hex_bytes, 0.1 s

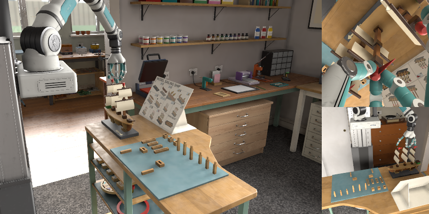R -249 381 1678, 4 100 -5, 91 -1 40, 9, tips 0 -12 146, 89 -29 145, 7 10 146, -7 11 146, -89 -29 145. Base. Camera 703, 0 31 95, 100 -2 0

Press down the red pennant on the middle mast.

800800800800800800FFF8008008008008008008008008007F27F67FE800800800800800800
